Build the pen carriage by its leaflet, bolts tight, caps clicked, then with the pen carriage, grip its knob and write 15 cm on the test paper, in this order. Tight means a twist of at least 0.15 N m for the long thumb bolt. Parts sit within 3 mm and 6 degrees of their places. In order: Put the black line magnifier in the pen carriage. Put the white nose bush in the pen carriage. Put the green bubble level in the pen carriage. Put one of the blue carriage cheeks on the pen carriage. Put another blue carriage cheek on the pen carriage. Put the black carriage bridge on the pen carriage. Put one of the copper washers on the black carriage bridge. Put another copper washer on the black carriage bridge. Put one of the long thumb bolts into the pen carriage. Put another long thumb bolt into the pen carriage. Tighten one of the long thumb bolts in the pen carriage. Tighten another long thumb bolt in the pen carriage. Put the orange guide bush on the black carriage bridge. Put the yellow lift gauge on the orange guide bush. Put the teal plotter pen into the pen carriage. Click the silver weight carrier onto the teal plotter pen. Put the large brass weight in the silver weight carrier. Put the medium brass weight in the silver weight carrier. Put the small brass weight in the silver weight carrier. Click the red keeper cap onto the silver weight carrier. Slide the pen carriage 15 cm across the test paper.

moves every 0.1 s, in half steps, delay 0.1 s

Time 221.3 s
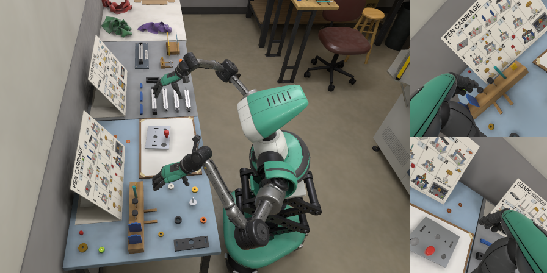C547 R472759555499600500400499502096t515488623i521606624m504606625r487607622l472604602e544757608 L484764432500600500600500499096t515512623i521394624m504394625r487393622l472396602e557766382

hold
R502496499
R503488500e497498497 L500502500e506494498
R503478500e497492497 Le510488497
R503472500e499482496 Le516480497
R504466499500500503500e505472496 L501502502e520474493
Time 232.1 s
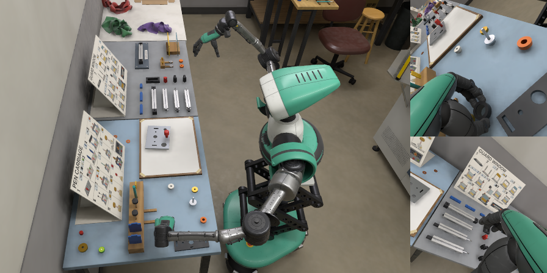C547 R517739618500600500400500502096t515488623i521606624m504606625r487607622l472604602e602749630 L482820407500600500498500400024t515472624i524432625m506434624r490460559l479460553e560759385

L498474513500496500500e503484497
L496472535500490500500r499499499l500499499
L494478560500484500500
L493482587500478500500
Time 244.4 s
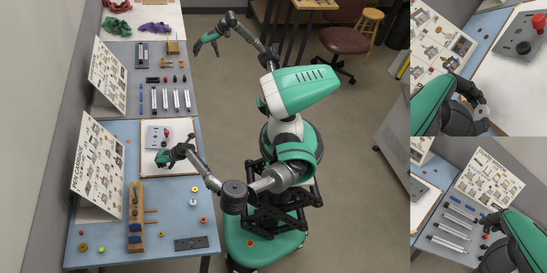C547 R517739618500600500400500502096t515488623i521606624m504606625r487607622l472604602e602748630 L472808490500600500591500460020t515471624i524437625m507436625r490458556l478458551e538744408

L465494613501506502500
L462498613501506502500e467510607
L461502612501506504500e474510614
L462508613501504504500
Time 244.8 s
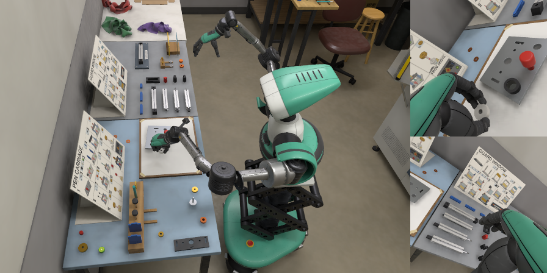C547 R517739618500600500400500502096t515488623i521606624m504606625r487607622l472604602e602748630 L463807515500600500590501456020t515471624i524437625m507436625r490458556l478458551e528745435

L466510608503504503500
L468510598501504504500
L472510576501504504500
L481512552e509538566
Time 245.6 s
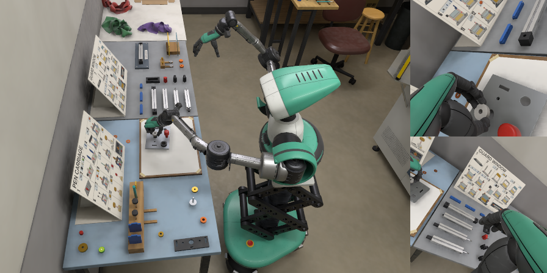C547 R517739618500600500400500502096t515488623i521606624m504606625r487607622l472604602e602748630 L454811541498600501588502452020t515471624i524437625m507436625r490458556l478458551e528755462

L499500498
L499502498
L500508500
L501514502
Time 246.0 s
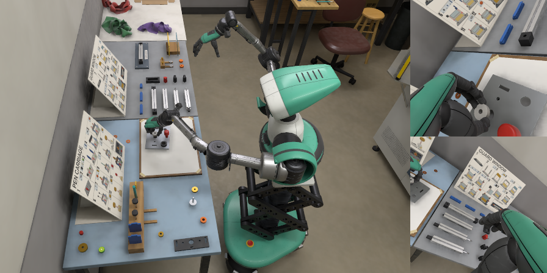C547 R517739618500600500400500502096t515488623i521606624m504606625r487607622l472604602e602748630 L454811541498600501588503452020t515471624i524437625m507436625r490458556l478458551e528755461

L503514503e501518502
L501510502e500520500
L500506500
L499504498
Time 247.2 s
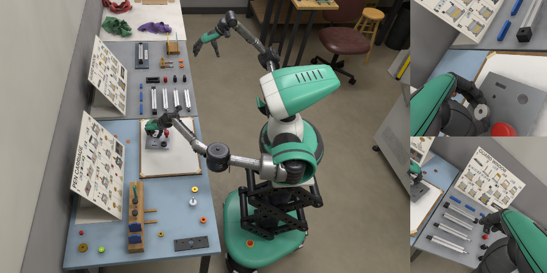C547 R517739618500600500400500502096t515488623i521606624m504606625r487607622l472604602e602749630 L454815542497600501588503452021t515472624i524437625m507436625r490458556l478458551e529759462

Lt500501500i500498500m500498500
Lt500502500i500498500m500498500
Lt500503500i500497500m500497500
Lt500506500i500494500m500495500r500500503l500501503
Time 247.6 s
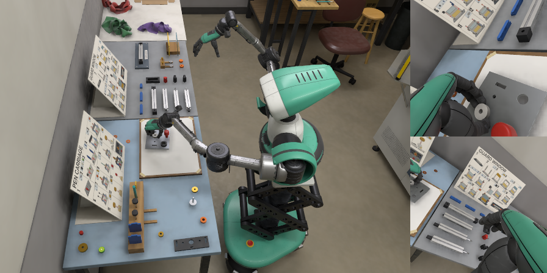C547 R517739618500600500400500502096t515488623i521606624m504606625r487607622l472604602e602749630 L454815542498600501588503452025t515474624i524434625m507433625r490458556l478458551e529759462

Lt500507500r500501504
Lt500506500r500503504l501502506
Lt500505500r500501505l500501504
L500494500r500501505l500500503
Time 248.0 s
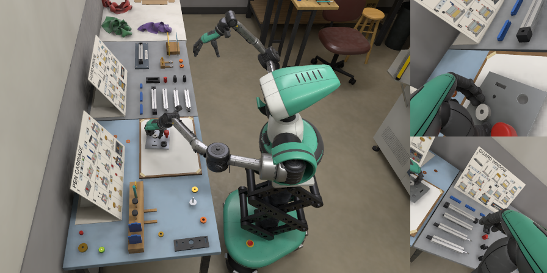C547 R517739618500600500400500502096t515488623i521606624m504606625r487607622l472604602e602749630 L454815542498600501588503452037t515480624i524429625m507429625r490460561l478460556e529759462

L500484500t500502501r500500504l500500502
L499470493t500499501
L496460480t500497500r500500502l501500501
L492456465t500496500r500500501l501500501
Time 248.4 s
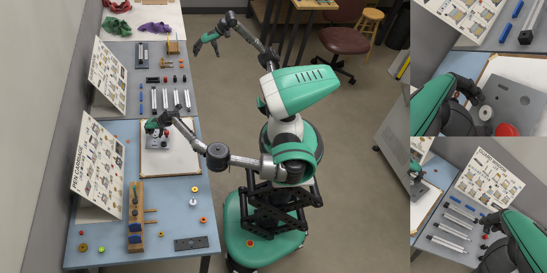C547 R517739618500600500400500502096t515488623i521606624m504606625r487607622l472604602e602749630 L454810540497600501588503452037t515481625i524429625m507429625r490460565l478460558e528757460

L489460457
L490472461
L494488471l500501501
L497500484
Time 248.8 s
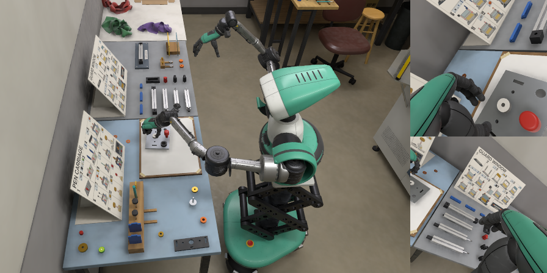C547 R517739618500600500400500502096t515488623i521606624m504606625r487607622l472604602e602749630 L452804533497600501588503452035t515478625i524429625m507429625r490460566l479460559e527755454

hold
hold
hold
B502499499
L500498500 B508496495
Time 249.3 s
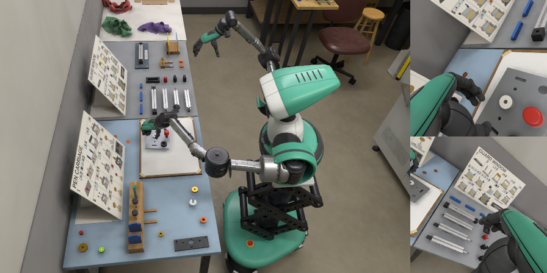C547 R517739618500600500400500502096t515488623i521606624m504606625r487607622l472604602e602749630 L452805532497600501588503452035t515478625i524429625m507429625r490460566l479461560e527755452

B517493488
B525489483
B531486479
B534484477
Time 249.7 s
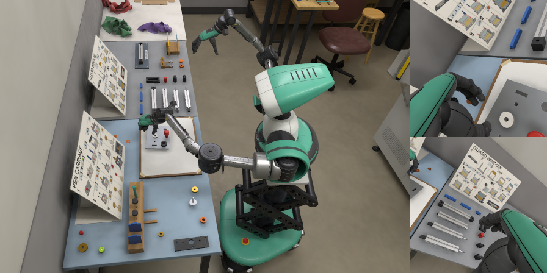C547 R513739626500600500400500506096t515488623i521606624m504606625r487607622l472604602e598749635 L444805543497600501586503449035t515478625i524429625m507429625r490460566l479461560e516755460

B534485476
B531486479
B526488483
B518492488
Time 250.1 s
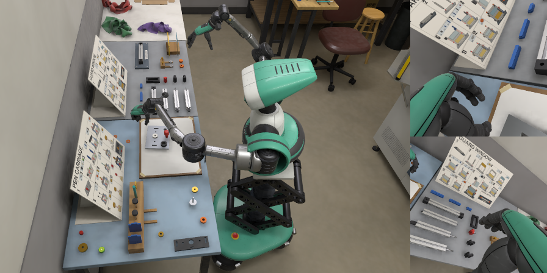C547 R509740637500600500401500511096t515488623i521606624m504606625r487607622l472604602e595749640 L435805558498600501583503444035t515478625i524429625m507429625r490460566l479461560e504755470

B509496494
hold
hold
hold
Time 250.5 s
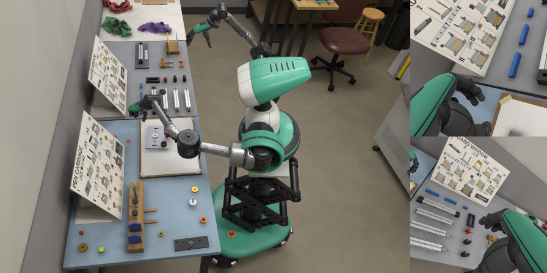C547 R508739640500600500401500513096t515488623i521606624m504606625r487607622l472604602e593749643 L433804562498600501582503443035t515478625i524429625m507429625r490460566l479461560e499755475

hold
hold
hold
hold
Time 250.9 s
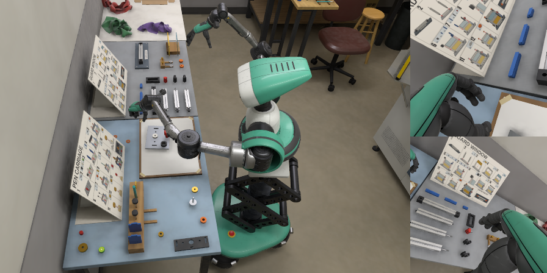C547 R507740641500600500401500513096t515488623i521606624m504606625r487607622l472604602e593749643 L433805562498600501582503443035t515478625i524429625m507429625r490460566l479461560e499755475

L502484496500498500500
L501470489500496500500
L501462465500492500500
L503464435500490500500
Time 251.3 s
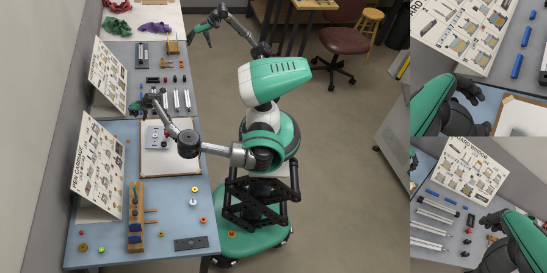C547 R508739641500600500401500513096t515488623i521606624m504606625r487607622l472604602e593749643 L434800559497600501583503445035t515478625i524429625m507429625r490460566l479461560e498753471

L503470408500486500500
L504476394499484498500i500499500m500499500e498480402
L505482388500484497500e504482402
L505482385500484497500e511486402
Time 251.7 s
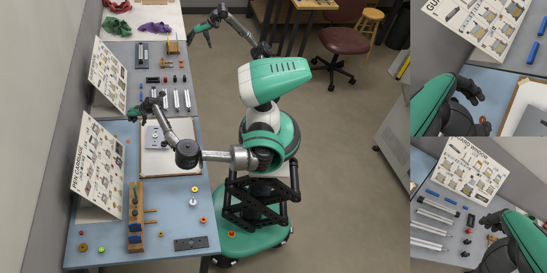C547 R508739640500600500401500513096t515488623i521606624m504606625r487607622l472604602e593749643 L434795543497600501588503453035t515478625i524428625m507428626r490460566l479461560e497750457

L505482385499484498500e518490406
L505482385499484498500e523492410
L504482387499486498500e530492412
L502486385499486498500t500501500e534496416
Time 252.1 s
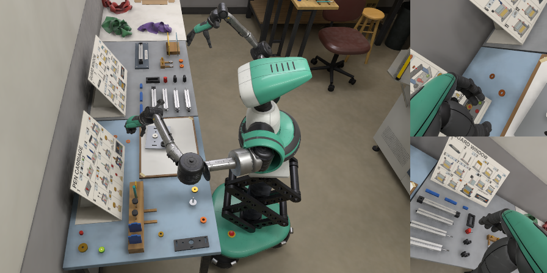C547 R508739640500600500401500513096t515488623i521606624m504606625r487607622l472604602e593749643 L436792517497600501593503464036t515478625i524428625m507428626r490460566l479461560e502748433

L502486385499484498500e538498421
L500486385497484497500e540498427
L498488386499484498500e542498433
L495490386499484498500e545502436
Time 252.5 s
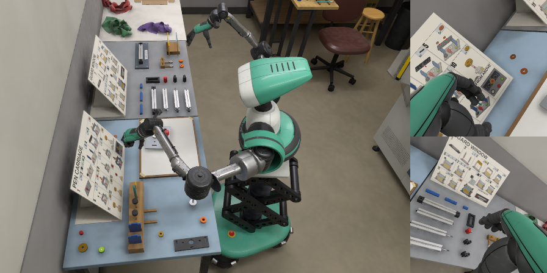C547 R508739640500600500401500513096t515488623i521606624m504606625r487607622l472604602e593749643 L436789497498600500596502473036t515479625i524428625m507428626r490460566l479461560e508747422

L492492386500484497500e544500444
L492496386500486497500
L488494387499486498500
L488500387499484498500
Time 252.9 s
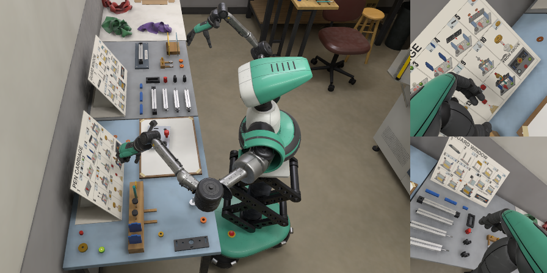C547 R508739640500600500401500513096t515488623i521606624m504606625r487607622l472604602e593748643 L435788474498600501599502483036t515479625i524428625m507428626r490460566l479461560e518748410

L484498388499484498500
L482500386500484500500
L481502388500484500500
L478504388500484500500
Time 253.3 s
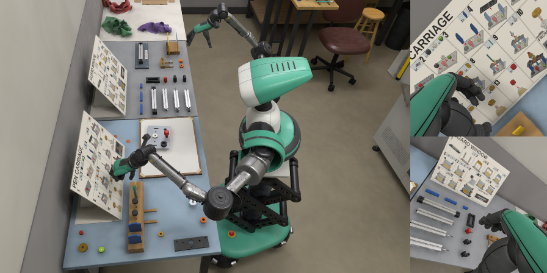C547 R508739640500600500401500513096t515488623i521606624m504606625r487607622l472604602e594748643 L432788449499600501600501495036t515479625i524428625m507428626r490460566l479461560e528750401

L477506389497486500500e521498485
L474508389497486500500e517496489
L474508389498484501500
L472508390500484500500
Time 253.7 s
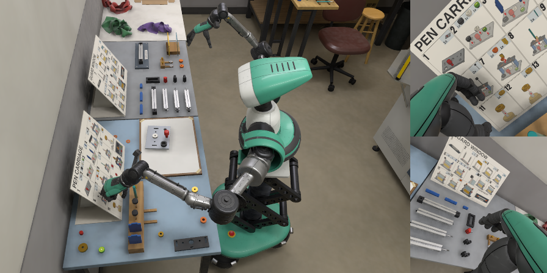C547 R508739640500600500401500513096t515488623i521606624m504606625r487607622l472604602e593749643 L427790426499600500600501506036t515479625i524428625m507428626r490460566l479461560e531750398

L475508390500484500500
L473508391500484500500
L472512390498484501500
L473518394497482500500
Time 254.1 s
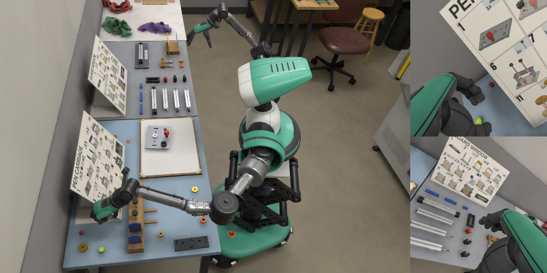C547 R508739640500600500401500513096t515488623i521606624m504606625r487607622l472604602e593749643 L422792404500600501599500516036t515479625i524428625m507428626r490460566l479461560e530751399

L478540406498482501500
L482564426498482501500e482510513
L490582454500484500500
L494578481498488501500
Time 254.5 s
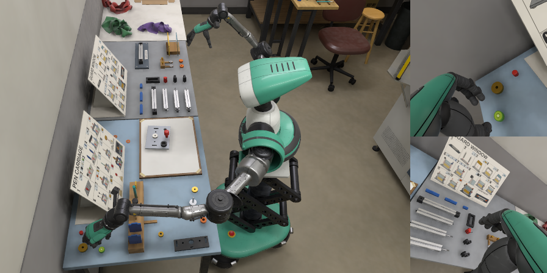C547 R508739640500600500401500513096t515488623i521606624m504606625r487607622l472604602e593749643 L418801389500600500596500527036t515479625i524428625m507428626r490460566l479461560e527753401

L500566497500492500500
L500544503498494501500
L500522500
hold
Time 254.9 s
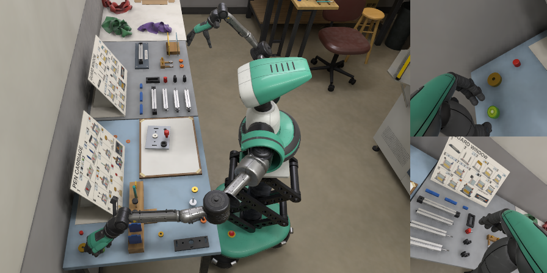C547 R508739640500600500401500513096t515488623i521606624m504606625r487607622l472604602e593749643 L418813388500600500595500533036t515479625i524428625m507428626r490460566l479461560e525756402

L500500500
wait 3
L498508504
L496516508
L496524508
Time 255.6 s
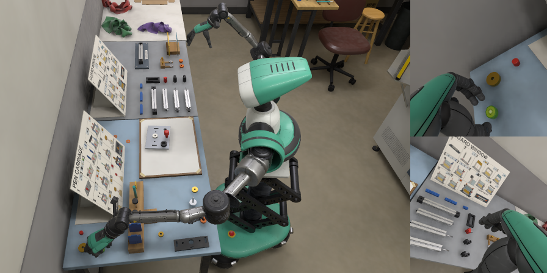C547 R508739640500600500401500513096t515488623i521606624m504606625r487607622l472604602e593749643 L418814389500600500595500533036t515479625i524428625m507428626r490460566l479461560e525757403

L498526507
L500524503
L500520500
L500512500
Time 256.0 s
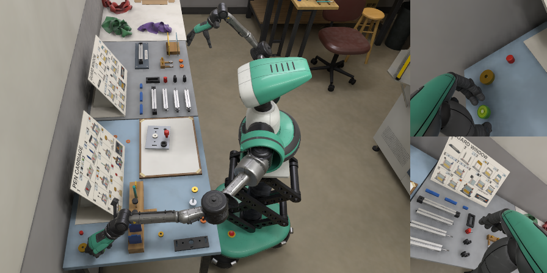C547 R508739640500600500401500513096t515488623i521606624m504606625r487607622l472604602e593749643 L417819390500600500595500533036t515479625i524428625m507428626r490460566l479461560e524758404

hold
hold
Lt500496500i500503500m500503500
Lt500491500i500509500m500509500
Lt500487500i500512500m500513500
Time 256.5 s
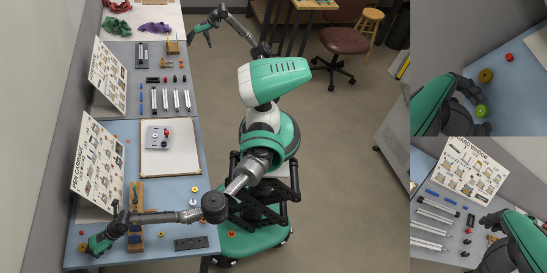C547 R508739640500600500401500513096t515488623i521606624m504606625r487607622l472604602e593749643 L417820390500600500595500533033t515477625i524429626m507429626r490460566l479461560e524759404

Lt500497499i499502499m500502499
Lt501492498i499504499m499503498r500500499l500499499
Lt501486496i499505498m499505497r500500497l501500497
Lt501483495i499509498m499508497l501500497
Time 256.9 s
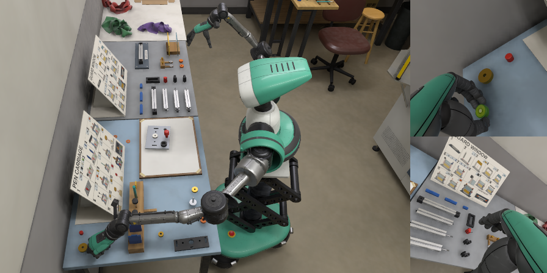C547 R508739640500600500401500513096t515488623i521606624m504606625r487607622l472604602e593749643 L417820390500600500595500533020t515470624i523436625m506436625r490460566l479461559e524759404

Lt501488496i499507498m500506498r500500497l501499497
Lt501491497i499506498r500500497l501499497
Lr500500497
Lm500505499r500500497l500500498
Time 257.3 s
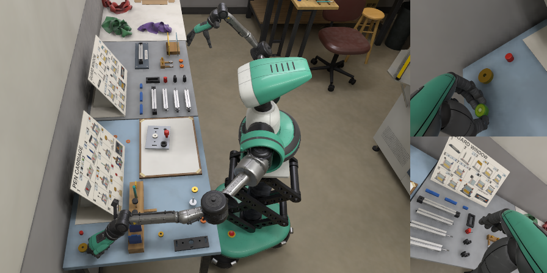C547 R508739640500600500401500513096t515488623i521606624m504606625r487607622l472604602e593749643 L417820390500600500595500533016t515468624i524437625m506437624r490460562l479460556e524759404

Lr500500497l500500498
L500492500
L500476500t500490497r500499498l500499498
L500452500
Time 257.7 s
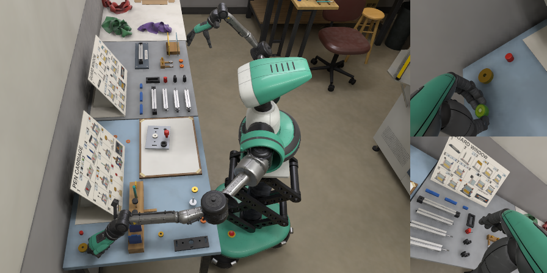C547 R508739640500600500401500513096t515488623i521606624m504606625r487607622l472604602e593749643 L417820390500600500595500533017t515469624i524437625m506437625r490460559l479460553e524759404

L502428499500502500500
L501410502500504500500r499499499l500499499
L501394504500504500500e505464496
L508398525500506500500
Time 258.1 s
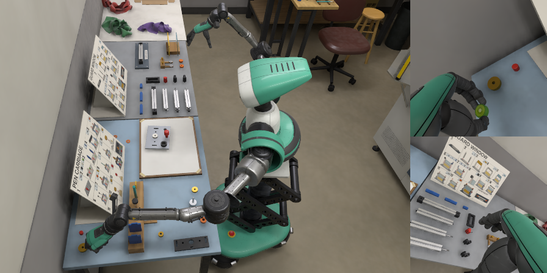C547 R508739640500600500401500513096t515488623i521606624m504606625r487607622l472604602e593749643 L417804390499600500595501531017t515469624i524437625m506437625r490459557l478459551e525753402

L516412552500506500500r500498499
L526440580500506500500t501489497
L530466600502506499500t501488497i499507499m500506498
L534486608502506499500t501486496i499508498m500506497
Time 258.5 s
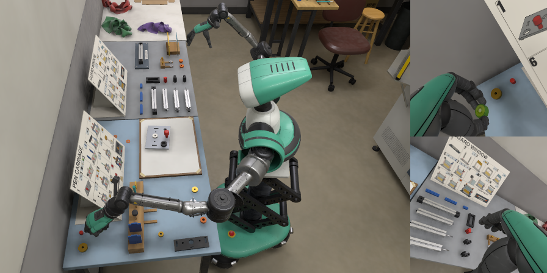C547 R508739640500600500401500513096t515488623i521606624m504606625r487607622l472604602e593749643 L420789399499600499596501528017t515469624i524437625m506437625r490457556l478458551e528750400

L533494611502506499500t501485495m500507497
L533494611t501484495i498509497m500508497e506492498
L535492612502504499500
L535492612500506500500
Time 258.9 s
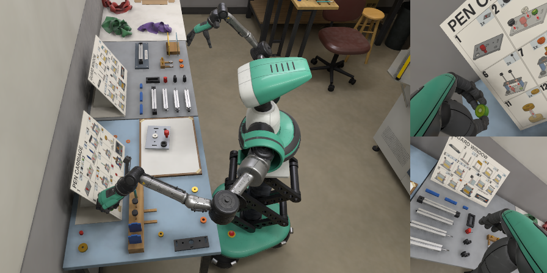C547 R508739640500600500401500513096t515488623i521606624m504606625r487607622l472604602e593749643 L426787420499600500597501525016t515468624i524438625m506437625r490457556l478458551e531749399

L536496611502506499500
L533496611502506499500
L533496611502506499500
L533498611500506500500e470490523
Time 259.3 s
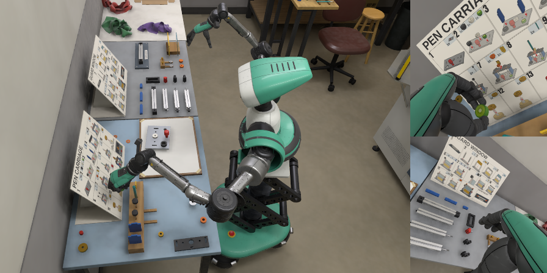C547 R508739640500600500401500513096t515488623i521606624m504606625r487607622l472604602e593748643 L433786443498600500598502521016t515468624i523437625m506437625r490457556l478458551e528748400

L535500609e466486528
L535502609500504500500e463488534
L533500611500506500500
L535506609502506499500
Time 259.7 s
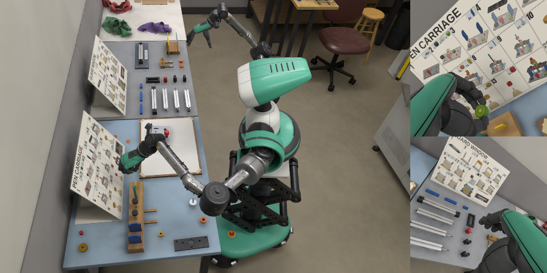C547 R507739640500600500401500513096t515488623i521606624m504606625r487607622l472604602e593748643 L440786468498600499598502518016t515468624i523437625m506437625r490457556l478458551e520746408

L535508609502506499500
L535510609e454492557
L535512609500506500500e455492562
L534512608500506500500e456494569
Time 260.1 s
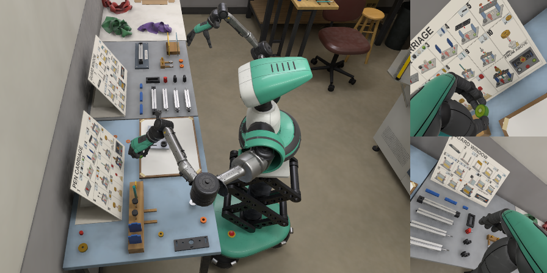C547 R508739640500600500401500513096t515488623i521606624m504606625r487607622l472604602e593749643 L447788490498600500599502515016t515468624i523437625m506437625r490457556l478458551e511745419

L534512608500506500500e459498572
L534514608500504500500t502487496i499508497m500506498e461498578
L535518606500504500500t501490498i499507498m500504499e465500582
L534520608501506502500e470502586
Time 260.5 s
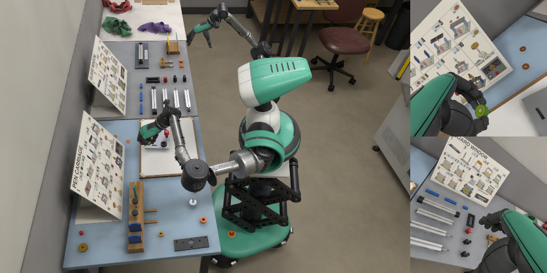C547 R508739640500600500401500513096t515488623i521606624m504606625r487607622l472604602e593749643 L453790509498600499599502511016t515468624i523438625m506437625r490457556l478458551e504745430

L534520608501506502500t501489497e474504590
L534518608e480506593
L535518606500504500500e485508597
L535520606501506502500e492508596
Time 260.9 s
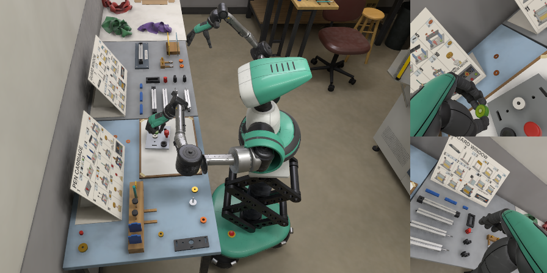C547 R508739640500600500401500513096t515488623i521606624m504606625r487607622l472604602e593749643 L460794533498600500600503508017t515469624i523438625m507437625r490457556l478458551e498746453

L535532604501508502500t502488497m500505498e498514593
L527544587501506502500t502486496i499508497m500506498
L519558560500504500500t502485495i499509497m499507497
L512562532t502484495
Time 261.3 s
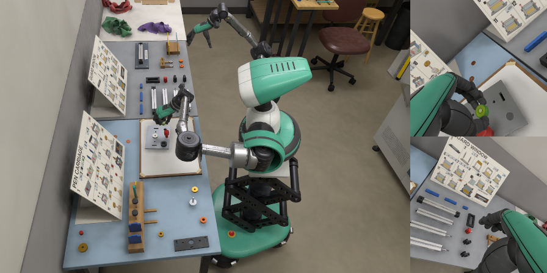C547 R508739641500600500401500513096t515488623i521606624m504606625r487607622l472604602e593748643 L466802553497600499600503504016t515469624i524438625m507437625r490457556l478458551e498750469

L505550512501502502500i498509497
L501532502t501490497i498507498m500504499
hold
L500502500i499507498
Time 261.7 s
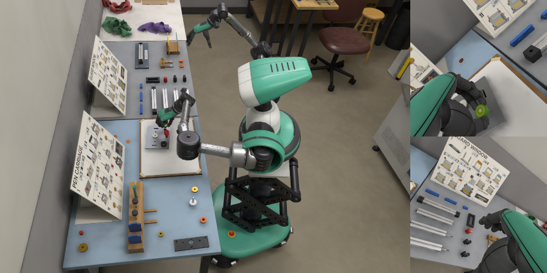C547 R508739640500600500401500513096t515488623i521606624m504606625r487607622l472604602e593748643 L466810556497600499600503502016t515469624i523438625m506438625r490457556l478458551e498753471

Lt501489497
hold
L500500500
L499508498
L499514498
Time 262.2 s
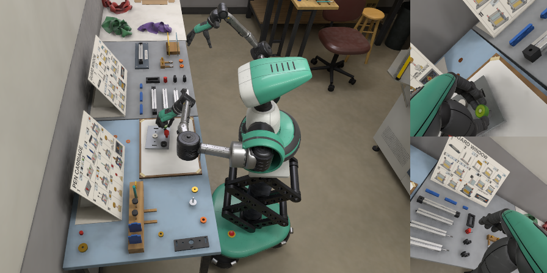C547 R508739640500600500401500513096t515488623i521606624m504606625r487607622l472604602e593748643 L466811556497600500600503502016t515469624i524438625m506437625r490457556l478458551e498754471

L496516498
L497512500
L499508498
L500506497
